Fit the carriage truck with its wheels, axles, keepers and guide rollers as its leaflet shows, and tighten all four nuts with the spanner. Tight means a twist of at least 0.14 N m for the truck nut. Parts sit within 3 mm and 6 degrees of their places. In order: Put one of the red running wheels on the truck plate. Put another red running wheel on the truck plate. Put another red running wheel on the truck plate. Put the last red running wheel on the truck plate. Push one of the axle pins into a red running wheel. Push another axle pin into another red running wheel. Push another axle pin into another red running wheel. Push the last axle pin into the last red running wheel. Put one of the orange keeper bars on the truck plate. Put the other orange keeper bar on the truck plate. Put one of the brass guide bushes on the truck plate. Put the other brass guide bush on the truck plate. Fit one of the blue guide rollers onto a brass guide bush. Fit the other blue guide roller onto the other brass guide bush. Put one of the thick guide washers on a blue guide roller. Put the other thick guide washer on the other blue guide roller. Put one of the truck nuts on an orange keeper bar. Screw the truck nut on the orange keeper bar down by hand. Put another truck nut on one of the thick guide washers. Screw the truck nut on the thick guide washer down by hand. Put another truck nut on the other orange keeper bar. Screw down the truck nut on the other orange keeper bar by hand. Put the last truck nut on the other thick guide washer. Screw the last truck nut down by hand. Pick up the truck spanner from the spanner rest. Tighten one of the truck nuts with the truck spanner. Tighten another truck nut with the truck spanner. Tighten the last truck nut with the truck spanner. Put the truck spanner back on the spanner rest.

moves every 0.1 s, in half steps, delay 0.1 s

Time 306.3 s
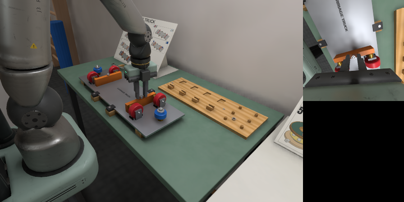C533 R494598404500600500576500565022e451476356

R500500500500392500500
R500500500500396500500
R500500500500414500500
R500500500500436500500
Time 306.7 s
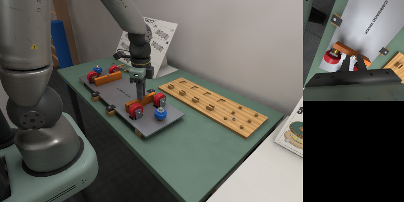C533 R494598404500600500507500600022e451476355

R500500500500456500500
R501500499500472500500
R500500500500486500500
hold
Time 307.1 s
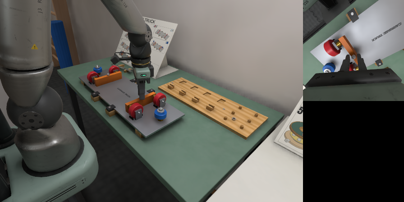C533 R494598404500600500476500597022e452476355

hold
R500500500500500500485
hold
hold
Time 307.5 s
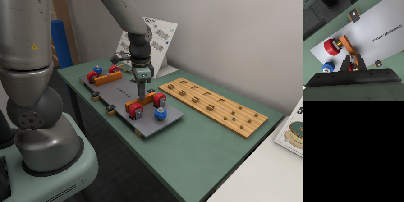C533 R494598404500600500476500597012e452476355

hold
R500500500500506500500
R500500500500534500500
R500500500500568500500
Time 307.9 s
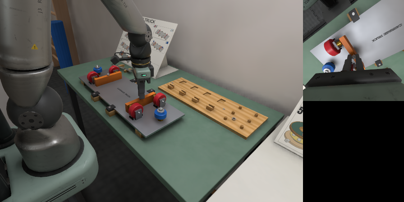C533 R494598404500600500487500599012e452476355

R500500500500590500500
R500500500500602500500
R500500500500606500500
R499502501500608500500
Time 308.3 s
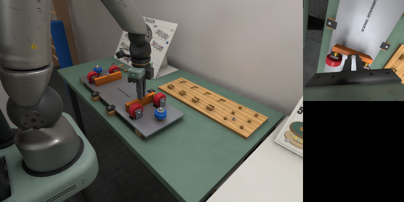C533 R494598404500600500559500581012e451476356

R499502501500608500500
R500502500500608500500
R500502500500608500500
R501502501500608500500
